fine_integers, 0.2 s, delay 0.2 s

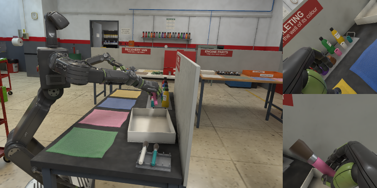R 542 -421 185, 49 38 -78, 82 -50 27, 16, tips 16 31 124, 21 63 125, 4 63 125, -13 62 121, -28 60 109. L 568 193 203, 17 -26 -95, -51 80 -31, 48, tips 15 -15 125, 21 -79 125, 4 -78 125, -12 -79 121, -28 -81 109. Base. Camera -73 -1372 481, 47 85 -25, 88 -47 4
54186,-42060,18542,-24640,-15420,-10052,1636,1553,3137,12408,2101,6252,12516,362,6295,12517,-1255,6156,12146,-2769,5992,10938,56785,19266,20344,-8411,28954,-4631,4823,1533,-1526,12455,2074,-7857,12535,373,-7841,12527,-1217,-7881,12126,-2757,-8125,10895,0,0,0

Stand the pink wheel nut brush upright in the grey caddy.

58976,-33245,18387,-23064,-14418,-12138,141,1647,5032,11792,2021,5198,12221,393,5770,12332,-1220,5926,12040,-2762,5988,10940,56789,19284,20331,-8412,28955,-4636,4788,1526,-1554,12452,2073,-7930,12549,354,-7864,12539,-1209,-7967,12198,-2748,-8130,10892,5,-7,2
